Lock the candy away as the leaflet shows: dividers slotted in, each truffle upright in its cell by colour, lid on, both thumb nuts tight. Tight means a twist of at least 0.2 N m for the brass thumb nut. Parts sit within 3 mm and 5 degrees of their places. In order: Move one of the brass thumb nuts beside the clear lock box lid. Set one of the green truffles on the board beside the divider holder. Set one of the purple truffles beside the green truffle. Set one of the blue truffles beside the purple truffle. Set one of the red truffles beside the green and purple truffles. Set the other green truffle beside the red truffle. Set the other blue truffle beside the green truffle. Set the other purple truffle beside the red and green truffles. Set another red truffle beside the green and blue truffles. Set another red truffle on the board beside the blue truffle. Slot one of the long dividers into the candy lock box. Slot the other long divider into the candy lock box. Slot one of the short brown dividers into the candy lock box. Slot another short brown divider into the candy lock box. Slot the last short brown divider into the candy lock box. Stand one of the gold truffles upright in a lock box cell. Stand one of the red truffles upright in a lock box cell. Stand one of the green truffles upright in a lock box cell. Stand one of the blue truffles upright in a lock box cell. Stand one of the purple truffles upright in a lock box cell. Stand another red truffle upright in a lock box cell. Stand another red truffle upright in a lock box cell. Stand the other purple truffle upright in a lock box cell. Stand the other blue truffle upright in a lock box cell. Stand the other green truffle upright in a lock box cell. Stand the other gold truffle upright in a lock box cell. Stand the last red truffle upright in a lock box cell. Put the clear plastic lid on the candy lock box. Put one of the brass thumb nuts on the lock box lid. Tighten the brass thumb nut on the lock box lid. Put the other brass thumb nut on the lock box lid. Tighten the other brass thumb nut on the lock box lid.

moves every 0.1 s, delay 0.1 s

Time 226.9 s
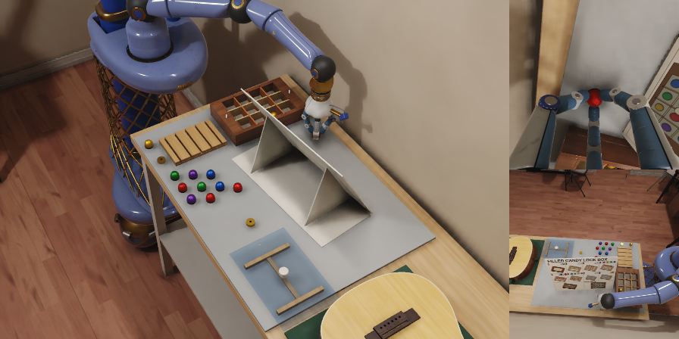C547 R550852617500600500406500465020t500483646i516509646m484509647e492771671

R499499499e492488487
Re492489487
Re492491486
Re492493485
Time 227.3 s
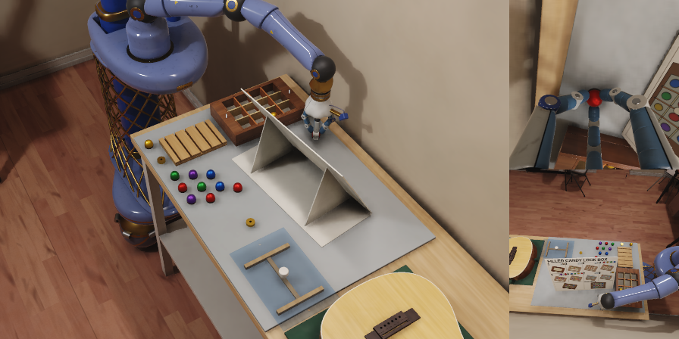C547 R550852617500600500406500465020t500483646i516509646m484509647e489766666

Re491494485
Re493496488
hold
hold
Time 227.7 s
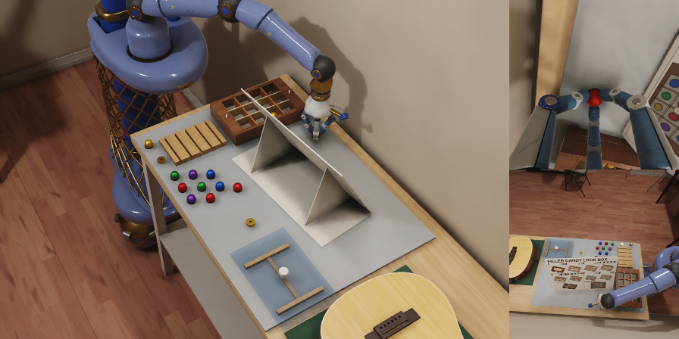C547 R550852617500600500407500465020t500483646i516509646m484509647e485764659

hold
R500488500t500505498i493496497m508496496
R498476502t500504499i495497498m507496497
R490473510500505500500t500503499m506497497
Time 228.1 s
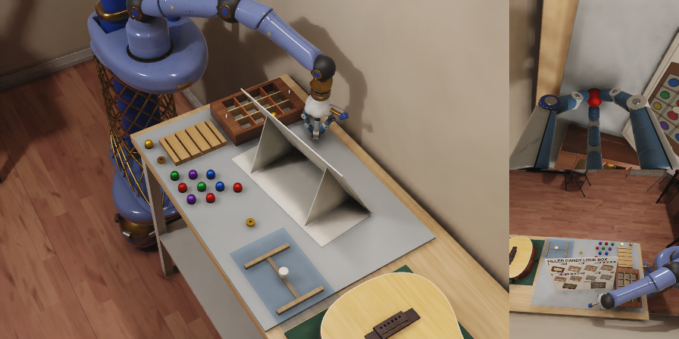C547 R550850617500600500407500465020t500483646i516509646m484509647e485763659

R481475519500511500500i496498498m505497498
R474477525500512500500
R470479528500510500500
R468482530500511501500
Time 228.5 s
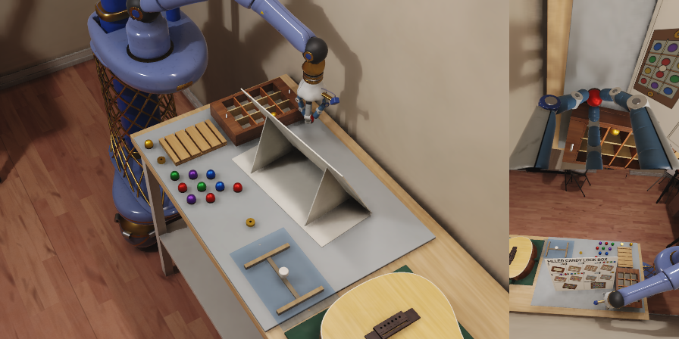C547 R541838626501600500402501478020t500482647i516509646m484509647e477739669

R469486530501512501500
R474496526501511501500
R480505519501510501500
R490511511
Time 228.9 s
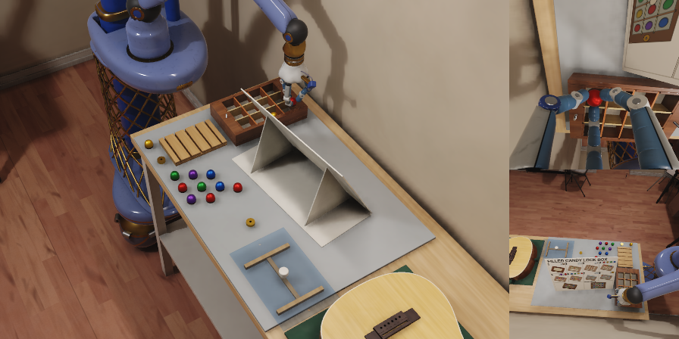C547 R530833637501600500400501493021t500482647i516509646m484509647e471728677

R496512504500502501500
R499507501
R499502500t500503499m504497498
Ri496498499
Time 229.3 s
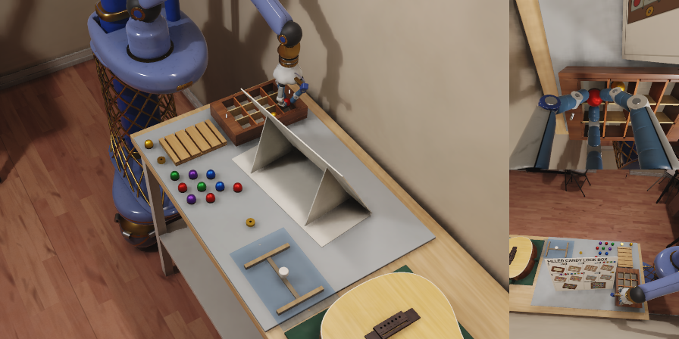C547 R527838640500600500400500499021t500482647i516509646m484509647e471728678

R500500500
hold
hold
hold
